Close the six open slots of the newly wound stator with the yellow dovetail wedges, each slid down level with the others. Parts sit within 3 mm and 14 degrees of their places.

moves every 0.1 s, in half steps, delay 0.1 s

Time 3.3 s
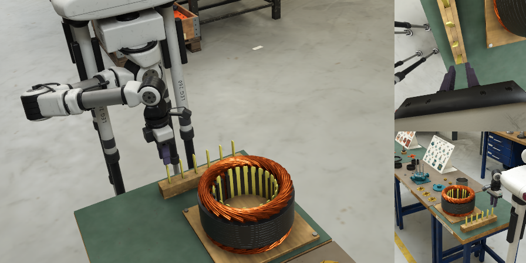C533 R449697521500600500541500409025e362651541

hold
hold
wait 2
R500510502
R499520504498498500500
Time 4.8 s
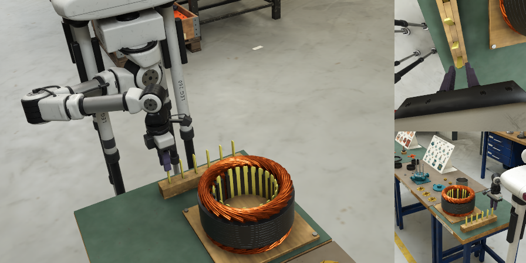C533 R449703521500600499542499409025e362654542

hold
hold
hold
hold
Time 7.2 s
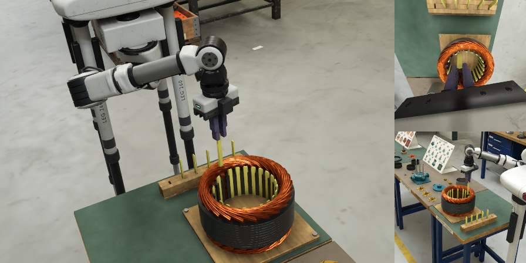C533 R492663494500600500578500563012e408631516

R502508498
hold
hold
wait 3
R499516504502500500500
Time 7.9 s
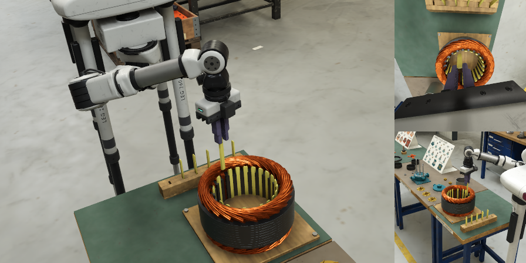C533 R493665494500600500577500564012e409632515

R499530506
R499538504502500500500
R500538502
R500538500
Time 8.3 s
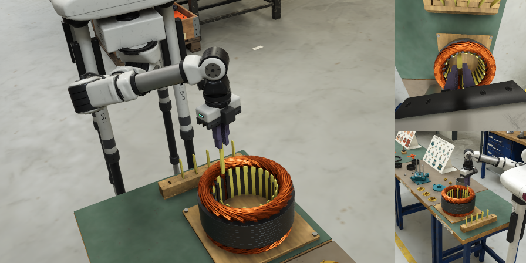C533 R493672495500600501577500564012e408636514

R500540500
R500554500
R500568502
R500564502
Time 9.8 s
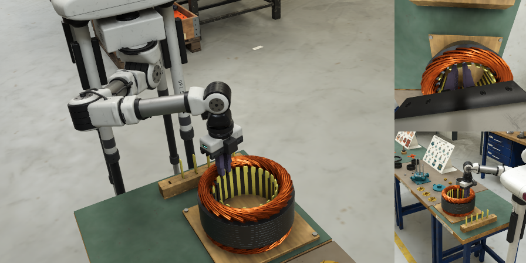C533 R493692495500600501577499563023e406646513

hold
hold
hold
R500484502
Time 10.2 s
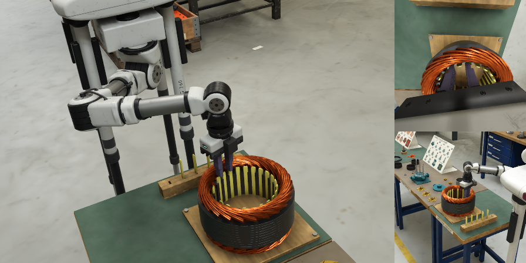C533 R493692495500600501577499563024e406646513

R495466505500504500500
R478462521500526500500
R461468538500550500500
R454480545500568500500
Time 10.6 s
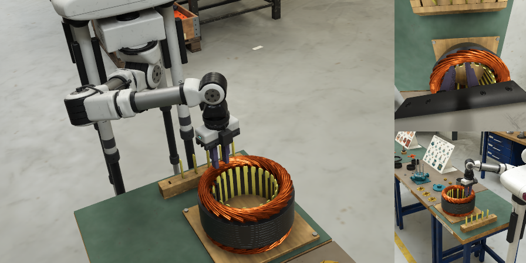C533 R488685499500600501588500547024e401641515

R452496547500582500500
R454506547500588500500e443470535
R454512547500588500500
R454516545502588500500
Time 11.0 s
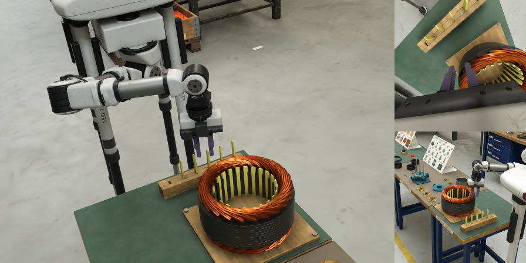C533 R479685508501600500600499493024e392637521

R454518545502588498500
R456522543500588500500
R456526543500586500500e458494536
R454536547500580500500e452518531
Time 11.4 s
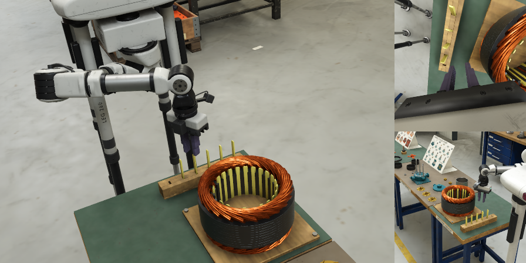C533 R468691520500600499569499427024e379632531

R454546545500568500500
R468550531502542500500
R485548516
R495532505500502500500
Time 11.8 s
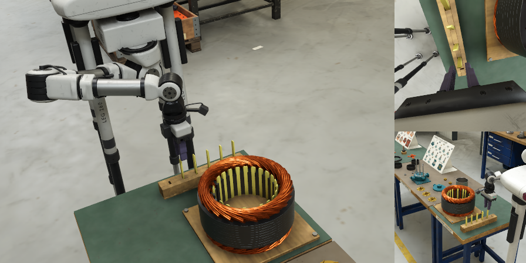C533 R461701527500600499541499409024e372635536

R500516502
R500504500
hold
hold
hold
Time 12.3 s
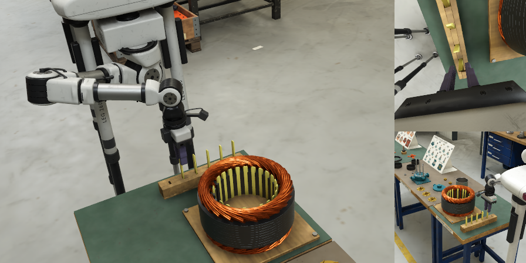C533 R461703527500600499541499409024e372636536

hold
R500500500500500500476
hold
hold
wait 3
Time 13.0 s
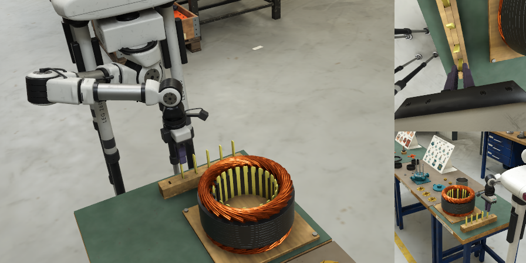C533 R461703527500600499541499409012e372636536

R500492500
R500476500
R500450498
R500420498
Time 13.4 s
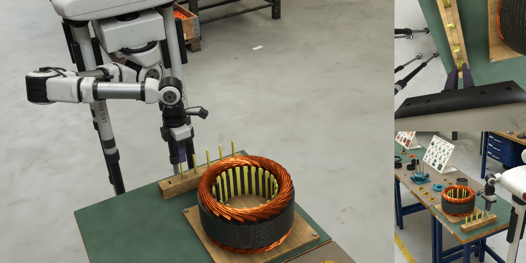C533 R461700527500600499541499409012e371634537

R506400489502502500500
R515394472502506500500
R524400451500510500500e535488473
R534414433500514500500e547498459
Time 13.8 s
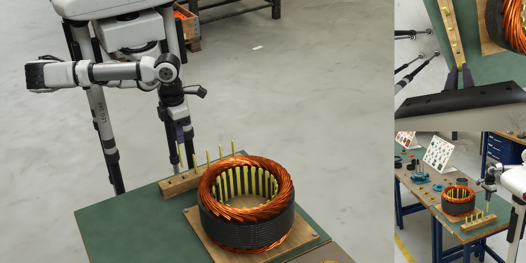C533 R463681524500600499539499408012e373627538

R540430417502516500500e559480463
R546444408500516502500
R551458401498516502500
R552472395498516500500
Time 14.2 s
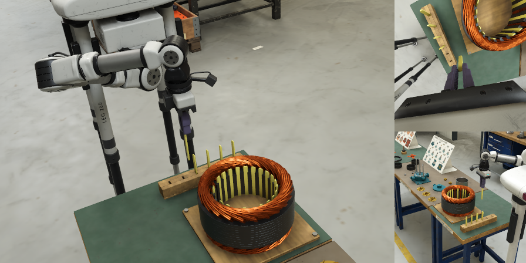C533 R472663504500600500527500404012e390623528

R552488395500514500500
R551504399498512500500
R542518416498508500500
R528528440498504500500
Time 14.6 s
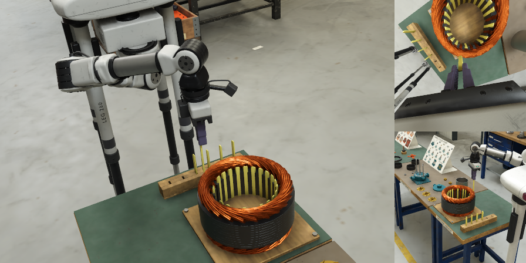C533 R483661483500600501518501402012e406624520

R516526466
R508518487
R503510496
hold
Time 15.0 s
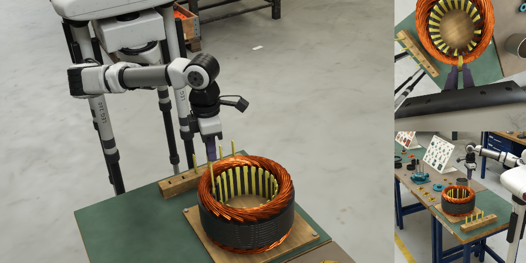C533 R486665476501600500517500401012e409626518

hold
hold
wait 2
R500514500498500502500
R498528502
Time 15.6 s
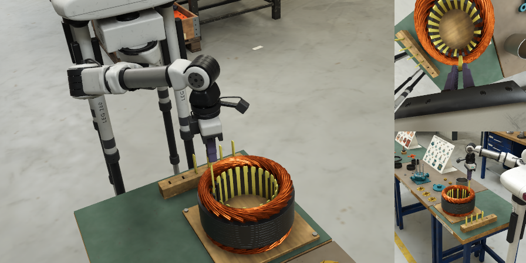C533 R486667476500600499517499401012e408626518

R498536502
R500536500
R500536500
R500540500
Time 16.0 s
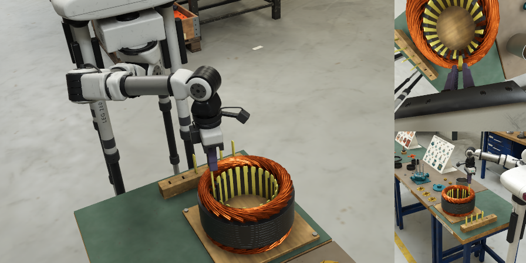C533 R486675476500600499517499401012e407629517

R500556500
R500568500
R500564500
R500550500
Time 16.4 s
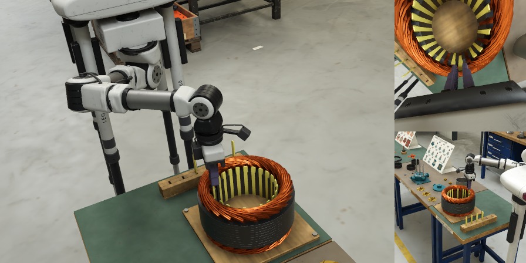C533 R486686476500600499517499401012e406634516

R500530502
R500514500
R500504500
hold
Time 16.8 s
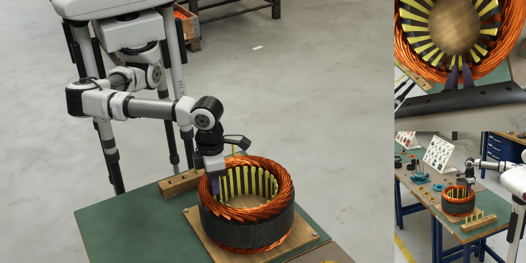C533 R486692476500600499517499401012e405637515

hold
R500500500500500500512
hold
hold
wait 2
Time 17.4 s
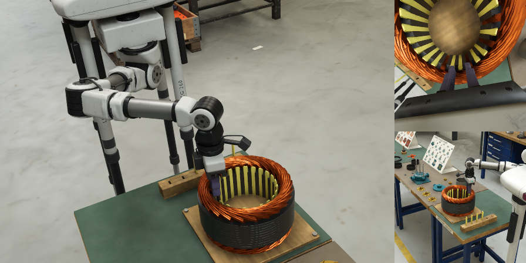C533 R486692476500600499517499401024e405637515

hold
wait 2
R500484502
R498470510
R490466537500498500500
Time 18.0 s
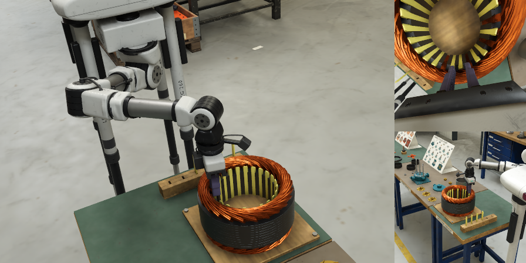C533 R486690477500600499517499401024e404636516

R481470568500494500500
R472480593500490500500
R470492607500486500500
R471504613502482500500
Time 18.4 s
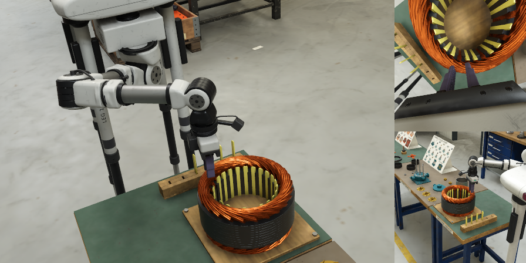C533 R481685493500600498522498402024e394632521

R471512615502482500500
R469520612502482500500
R470530609504482501500
R474548597504486501500
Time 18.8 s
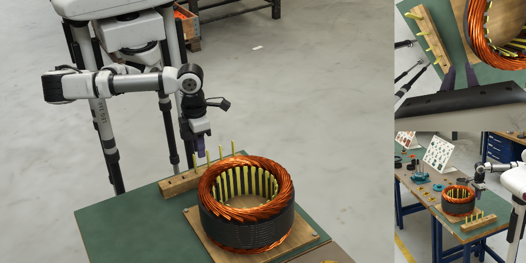C533 R475688517500600498535499406024e385632527

R481562578502492500500
R488560547502496500500
R495548517
R499532504
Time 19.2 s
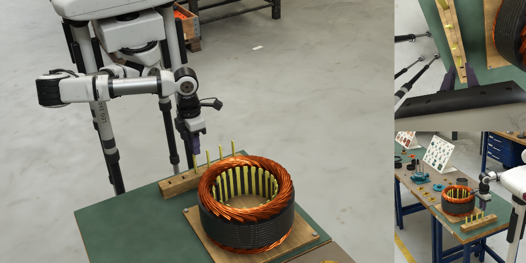C533 R471700531499600500540500408024e382636527

R500516500
R500504500
hold
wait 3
R500500500500498500476
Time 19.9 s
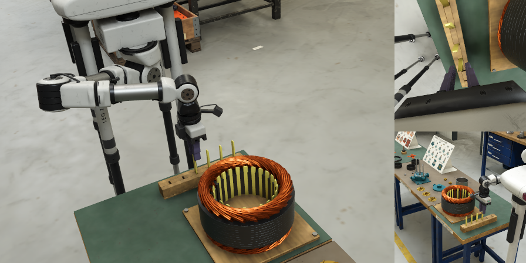C533 R471703531499600500540500408024e382637527

hold
hold
hold
hold
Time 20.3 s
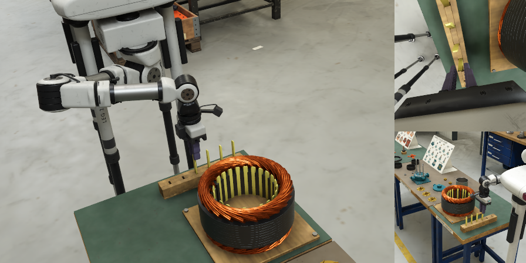C533 R471703531499600500541500409012e382637527

hold
R500490500
R500474500
R500446498500502500500
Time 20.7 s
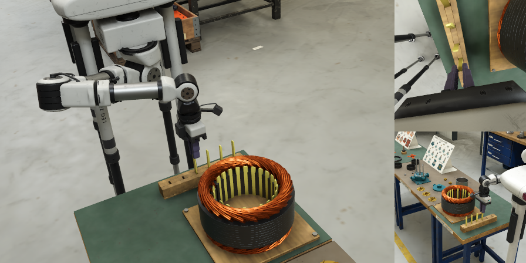C533 R471701531500600500541500409012e382636527

R501412494
R508394479500512500500
R515392456500530500500e520464503
R523402433500544500500e533480487
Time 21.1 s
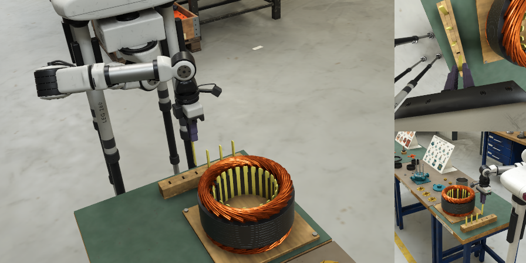C533 R473679526500600500531500405012e383628530

R530414418500552500500e543470487
R534426406500556500500e550458490
R537436397498556500500e559480477
R538456393498554500500e564498468
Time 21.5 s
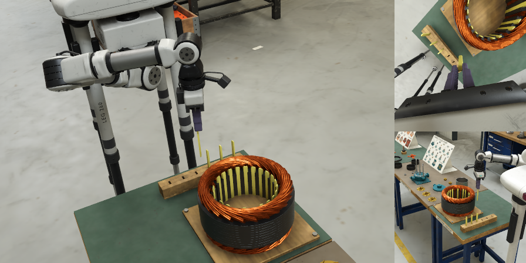C533 R479664509500600500496500400012e391623527

R538482391498548500500
R532506408498536502500
R520528440498520502500
R511536469498508500500
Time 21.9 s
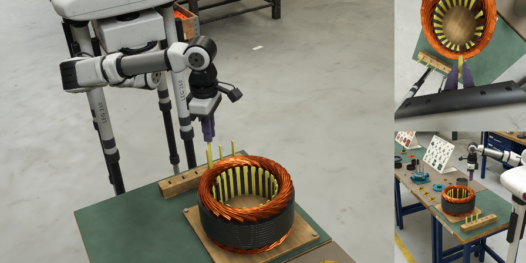C533 R486662488500600500465500406012e405623521

R504526488
hold
R500502500
hold
R500502500
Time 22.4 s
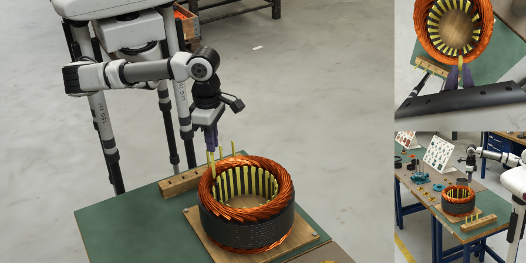C533 R487665486500600500464500407012e405625520

hold
hold
hold
R500514500500502500500
R500530502
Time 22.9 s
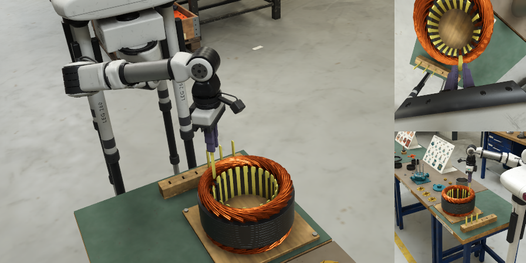C533 R487665486500600500464500407012e405625520

R500538502
R500538500
R500538500
R500540500
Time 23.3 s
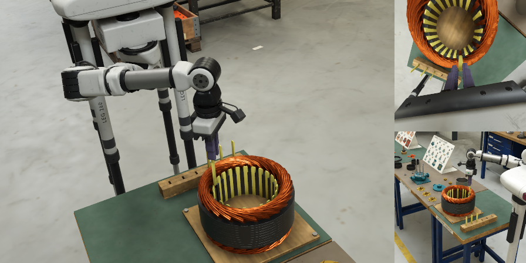C533 R487674487500600500463500407012e404629519

R500554500
R500566500
R500564500
R500552502
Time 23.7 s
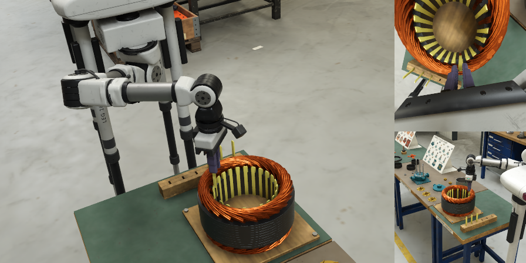C533 R487686486500600500463500407012e402634517

R500532502
R500514500
hold
hold
